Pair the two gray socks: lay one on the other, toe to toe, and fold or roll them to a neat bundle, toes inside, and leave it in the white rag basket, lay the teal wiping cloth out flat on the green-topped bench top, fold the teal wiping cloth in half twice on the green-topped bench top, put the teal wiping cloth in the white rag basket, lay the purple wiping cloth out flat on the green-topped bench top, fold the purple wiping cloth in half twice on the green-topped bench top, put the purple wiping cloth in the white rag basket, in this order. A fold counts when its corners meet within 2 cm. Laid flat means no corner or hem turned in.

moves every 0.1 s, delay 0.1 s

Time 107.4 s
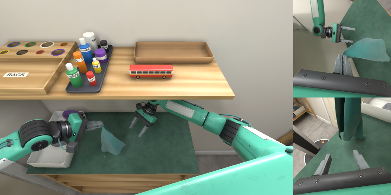C549 R485679344448569450431499572062e588630316 L453632329563559551454581463002e347600241

hold
hold
hold
hold
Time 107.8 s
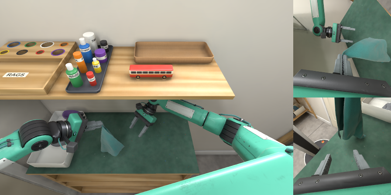C549 R485679344448569450431499572062e588630316 L453632329563559551454581463002e347600241

hold
hold
hold
hold
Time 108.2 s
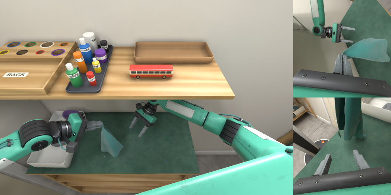C549 R485679344448569450431499572062e588630316 L453632329563559551454581463002e347600241

R497500495499499501496
R493502490497498502487
R487504484495498504500
R482506479494498506494
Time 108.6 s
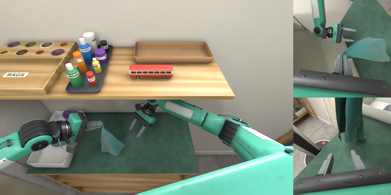C549 R484679342448568448430500571049e587631315 L453632329563559551454581463002e347600241

R480506477494497506500e484510494
R482506479495498505500e485508495
R485505482496499504500e488507495
R487505484
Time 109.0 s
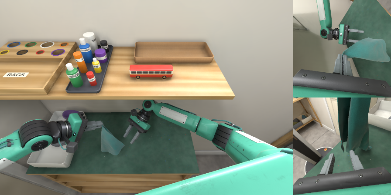C549 R475683334444558441427500569043e581636313 L453632329563559551454581463002e347601241

R489505486
R491504487
R493502490
R496501494
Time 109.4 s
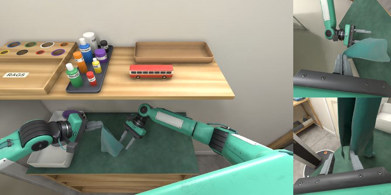C549 R470685327444556439427500568043e578638310 L453632329563559551454581463002e347601241

R499500497
hold
R501499499
hold
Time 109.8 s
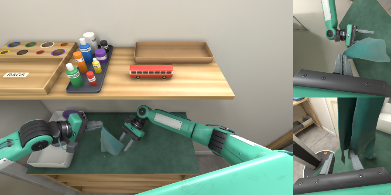C549 R468686326443556440427500568043e577639310 L453632329563559551454581463002e348601241

hold
hold
hold
hold
